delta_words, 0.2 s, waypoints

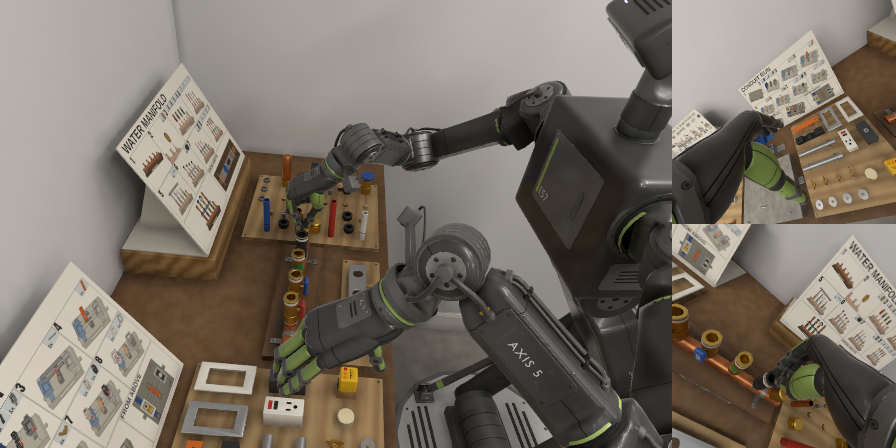R -17 683 823, 1 100 0, -100 1 1, 0, tips 16 43 124, 24 53 125, 5 49 124, -10 43 56, -22 41 51. L 36 522 355, 0 100 0, 100 0 8, 96, tips 15 12 123, 21 -106 124, 4 -106 125, -13 -107 122, -28 -104 102. Base. Camera 1635, 5 64 77, 100 -8 0

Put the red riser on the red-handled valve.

R right 10 up 20 away 10 tipleft 1t499496500i499503500m501505501r500500502l501499501 L left 1 down 1 near 1 tipaway 0 B500500500
